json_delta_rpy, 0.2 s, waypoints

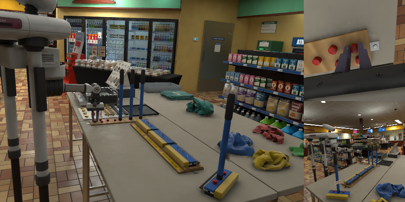R 670 248 30, -1 0 -100, -91 41 1, 17. Base. Camera -286 -1088 583, 73 64 -24, 66 -74 6

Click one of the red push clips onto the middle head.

{"arm": {"position": {"x": 1.4, "y": -7.7, "z": 31.0}, "grip": 0.00}, "base": {"forward": 0.1, "left": -0.3, "turn_left": 0.0}}
